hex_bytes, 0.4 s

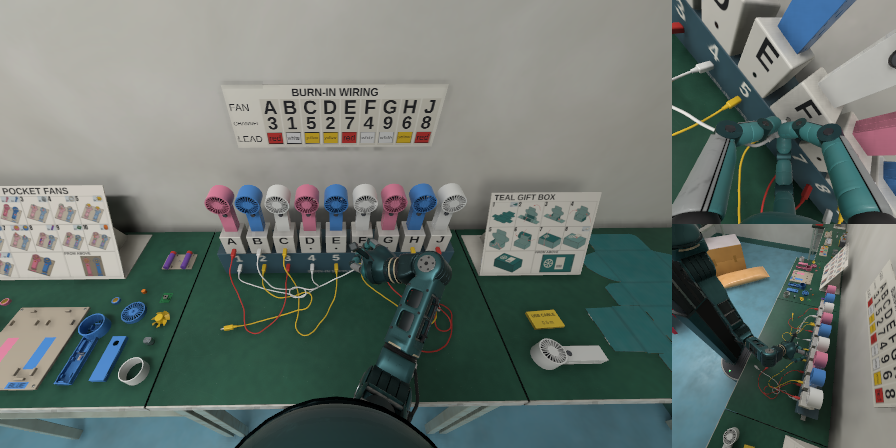R 79 618 488, -27 54 80, 89 -17 41, 2, tips 0 -13 150, 1 1 144, -12 7 150. Base. Head 0 46. Camera 757, 0 72 70, 100 0 0

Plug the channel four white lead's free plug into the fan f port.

82082684B800800800E7F80085B7AB7A57C37A78617D378B800800800800800
